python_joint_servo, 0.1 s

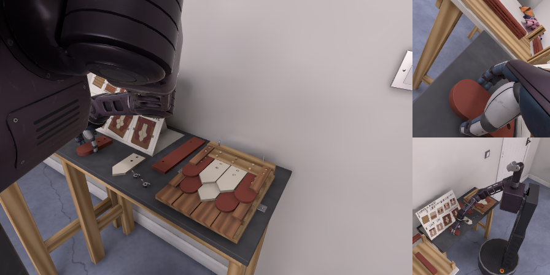R joints 56 -8 -93 53 62 -35 -2, 463 221 19, 0 0 -100, 38 93 0, 62, tips 12 2 105, 20 77 105, 5 76 105, -8 33 56, -18 33 50. Torso joints 767. Base. Camera -153 -272 475, 86 11 -50, 16 -98 6
arm.servo_j([0.980, -0.145, -1.626, 0.929, 1.084, -0.616, -0.026])
arm.gripper.move(0.062)
arm.move_thumb(0.012, 0.002, 0.105)
arm.move_index(0.020, 0.077, 0.105)
arm.move_middle(0.005, 0.076, 0.105)
arm.move_ring(-0.008, 0.033, 0.056)
arm.move_little(-0.018, 0.033, 0.050)
torso.move(0.767)
base.move(0.000, 0.000, 0.000)

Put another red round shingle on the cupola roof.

arm.servo_j([0.964, -0.146, -1.601, 0.924, 1.065, -0.627, -0.041])
arm.move_middle(0.005, 0.077, 0.105)
arm.move_little(-0.018, 0.032, 0.050)
torso.move(0.768)
